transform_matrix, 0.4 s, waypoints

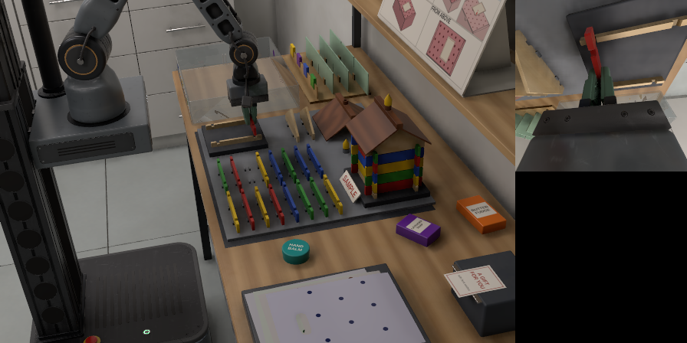R 435 -60 63, 0 0 -100, -100 -2 0, 5. Base. Camera 224 -1614 890, 12 84 -53, 98 -18 -7
matrix: 0.015 -1.000 0.005 0.435 -1.000 -0.015 -0.001 -0.060 0.001 -0.005 -1.000 0.063; gripper: 0.005
base: 0.000 0.000 0.000

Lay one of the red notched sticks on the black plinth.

matrix: 0.014 -1.000 0.007 0.436 -1.000 -0.014 0.003 -0.061 -0.003 -0.007 -1.000 0.054; gripper: 0.000
